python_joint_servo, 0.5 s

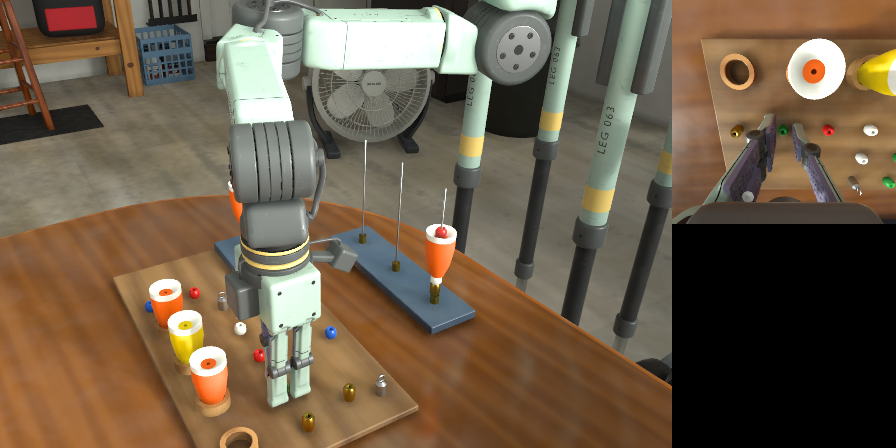R joints 24 94 -93 90 -86 87 -109, 751 194 791, 0 0 -100, -10 -99 0, 21. Torso joints 610. Base. Camera 1004 630 1258, -52 -70 -49, -80 59 1
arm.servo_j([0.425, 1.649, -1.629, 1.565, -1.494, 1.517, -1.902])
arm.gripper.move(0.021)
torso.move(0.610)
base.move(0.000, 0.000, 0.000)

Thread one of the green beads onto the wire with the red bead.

arm.servo_j([0.427, 1.652, -1.626, 1.569, -1.492, 1.518, -1.900])
arm.gripper.move(0.009)
